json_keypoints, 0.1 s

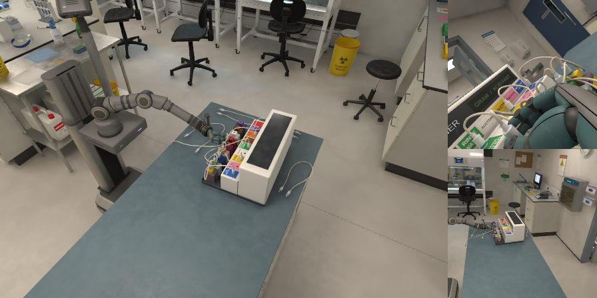R 761 166 993, 96 26 3, 26 -96 4, 8, tips 12 27 105, 21 48 106, 6 48 106. Base. Camera 1246 -724 1977, -34 60 -72, 88 48 -1
{"arm": {"points": [645.4, 134.2, 989.1, 757.4, 179.4, 992.1, 764.8, 152.3, 993.1], "thumb": [12.3, 27.4, 104.8], "index": [20.6, 48.0, 105.7], "middle": [6.2, 48.4, 105.6]}, "base": [0.0, 0.0, 0.000]}

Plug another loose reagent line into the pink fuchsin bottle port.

{"arm": {"points": [644.7, 134.7, 982.1, 757.7, 176.1, 985.2, 763.0, 156.8, 985.8], "thumb": [14.7, 46.3, 97.8], "index": [17.8, 38.6, 101.8], "middle": [5.0, 39.4, 101.5]}, "base": [-0.2, 0.0, 0.000]}
